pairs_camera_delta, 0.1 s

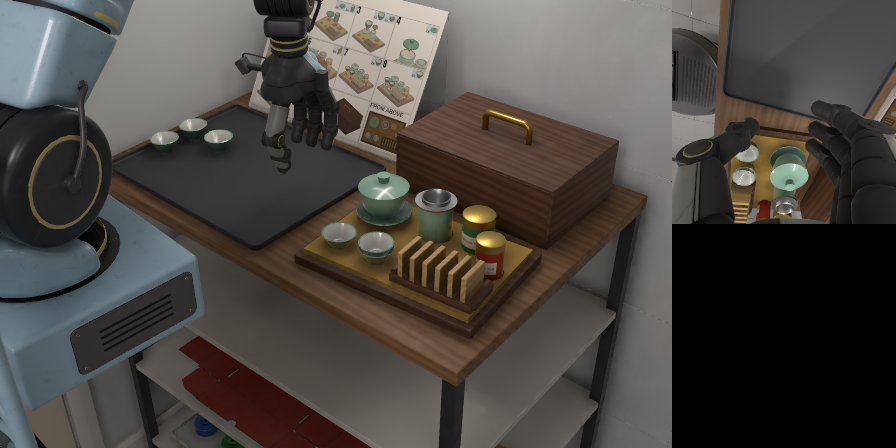R -65 -131 1455, 5 81 58, 48 -53 70, 67, tips 0 -46 176, 30 44 178, 0 44 178, -30 44 178. Base. Camera 838, -3 -83 -56

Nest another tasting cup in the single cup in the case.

position x=-31 y=-24 z=+36 rotation rx=+0.6 ry=+2.4 rz=+1.7 grip=+1 thumb thumb_x=+0 thumb_y=+0 thumb_z=+0 index index_x=+0 index_y=+0 index_z=+0 middle middle_x=+0 middle_y=+0 middle_z=+0 ring ring_x=+0 ring_y=+0 ring_z=+0 | base forward=+0 left=+0 turn_left=+0.0
